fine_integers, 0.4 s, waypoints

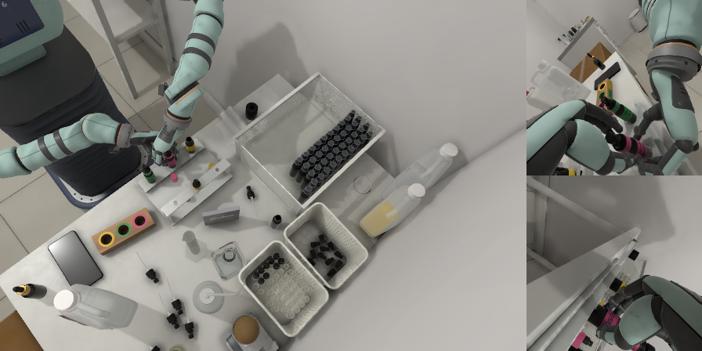R 493 149 45, 95 4 -31, -4 100 0, 17, tips 12 23 104, 20 52 106, 5 53 105. L 499 148 90, 0 2 -100, -28 96 2, 29, tips 13 -19 105, 20 -60 105, 5 -60 105. Base. Camera 917 9 928, -23 32 -92, 66 74 9
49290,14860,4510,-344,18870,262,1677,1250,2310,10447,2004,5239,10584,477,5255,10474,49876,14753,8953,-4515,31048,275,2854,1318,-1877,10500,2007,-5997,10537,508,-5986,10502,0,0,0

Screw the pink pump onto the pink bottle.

49280,14873,4505,-360,18851,295,205,1659,5414,9055,1687,3512,9887,428,3944,9853,49759,14718,8955,-16659,26598,150,2957,1331,-1866,10502,2009,-5988,10538,510,-6034,10503,7,8,3
